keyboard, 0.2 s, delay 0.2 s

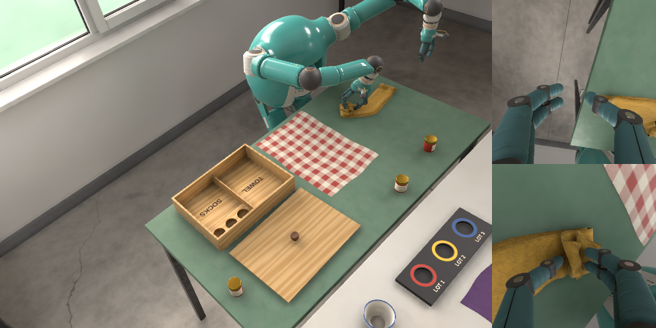R 307 1333 1568, -37 93 3, -93 -37 6, 31, tips 0 -25 146, 12 24 147, -12 23 147. L 658 1215 1722, 0 100 -1, -61 -1 -79, 32, tips 0 25 146, 12 -24 147, -12 -24 147. Base. Camera 1368, -10 72 68, 99 13 0

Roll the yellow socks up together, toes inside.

R> a10 r7 k1 l9 z3
